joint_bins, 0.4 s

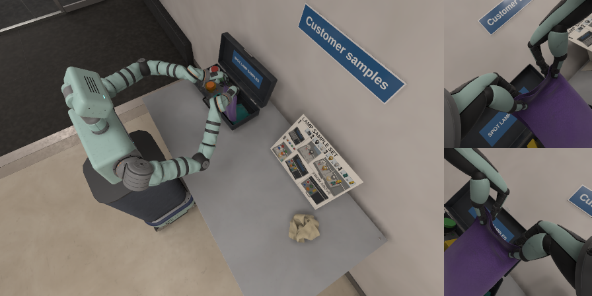R joints 55 15 -19 85 35 -69 43, 667 -44 265, 45 24 -86, 84 21 50, 0, tips 12 31 106, 17 43 106, 2 43 106. L joints 73 38 -57 85 42 -54 74, 668 40 266, 45 -24 -86, -83 23 -50, 0, tips 13 -31 106, 17 -42 105, 5 -43 107. Torso joints 294. Base. Camera 176 -659 1207, 24 37 -90, 82 -57 -2

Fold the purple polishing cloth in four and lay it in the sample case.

128 128 126 122 122 141 124 2 128 128 128 128 128 128 128 128 128 126 125 128 122 121 135 126 0 128 128 128 128 128 128 128 128 128 128 128 128 128
